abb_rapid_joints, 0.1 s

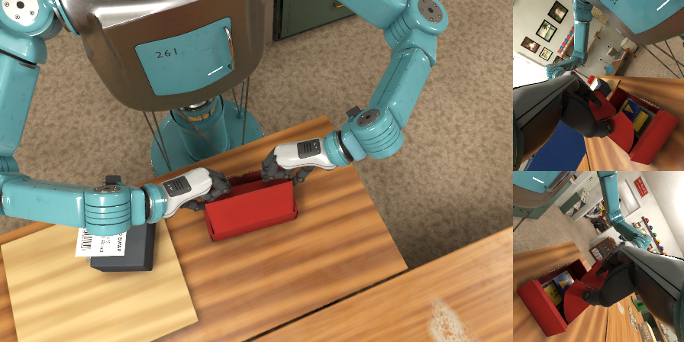R joints 64 43 -56 110 102 -59 -54, 443 -55 157, 14 35 -93, -20 93 32, 26, tips 19 20 125, 15 77 125, 6 44 75. L joints 73 44 -64 100 116 -65 -70, 454 80 157, 9 -34 -94, 36 89 -29, 28, tips 15 -16 125, 15 -72 125, 6 -44 67. Torso joints 269. Base. Camera 706 -64 930, -34 13 -93, 37 93 -1
T_ROB_R: MoveAbsJ [63.8,42.9,-56.2,109.7,102.0,-58.6,-53.5], vmax, fine, tool0;
T_ROB_R: g_MoveTo 25.8;
T_ROB_R: Set_thumb [19.3,19.8,124.5];
T_ROB_R: Set_index [14.9,77.3,125.4];
T_ROB_R: Set_middle [6.1,44.0,74.6];
T_ROB_L: MoveAbsJ [72.7,43.8,-64.3,100.4,116.3,-64.6,-70.4], vmax, fine, tool0;
T_ROB_L: g_MoveTo 27.7;
T_ROB_L: Set_thumb [15.2,-15.5,124.6];
T_ROB_L: Set_index [15.3,-72.2,125.3];
T_ROB_L: Set_middle [6.2,-44.2,67.4];
Set_torso [269.5];
Set_base [0.0,0.0,0.0];

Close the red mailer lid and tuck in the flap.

T_ROB_R: MoveAbsJ [63.7,42.5,-56.3,109.5,102.0,-58.3,-53.9], vmax, fine, tool0;
T_ROB_R: g_MoveTo 11.4;
T_ROB_R: Set_thumb [15.3,25.8,123.5];
T_ROB_R: Set_index [14.8,76.9,125.4];
T_ROB_R: Set_middle [6.1,43.4,74.1];
T_ROB_L: MoveAbsJ [71.4,43.1,-63.4,98.9,118.3,-65.1,-73.3], vmax, fine, tool0;
T_ROB_L: g_MoveTo 26.6;
T_ROB_L: Set_thumb [15.2,-16.5,124.6];
T_ROB_L: Set_index [15.3,-77.2,125.3];
T_ROB_L: Set_middle [6.2,-43.2,74.5];
Set_base [-0.1,0.3,0.0];
